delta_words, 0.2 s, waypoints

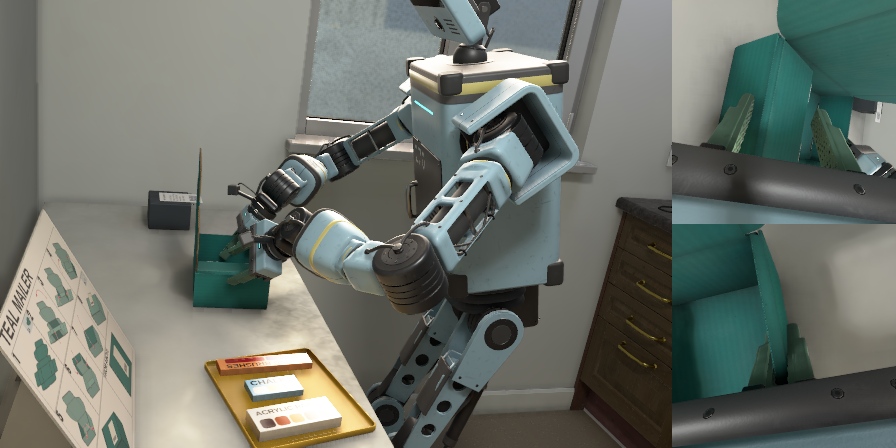R -189 601 1518, -56 82 -11, -20 0 98, 8. L -140 540 1300, -66 61 44, -14 -67 73, 58. Base. Camera 636, 4 31 95, 99 -13 0

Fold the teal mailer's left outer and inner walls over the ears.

R right 1 down 9 near 1 tipright 1 close 8 L left 1 down 2 away 1 tipnear 2 tipright 1 close 1 B500500500
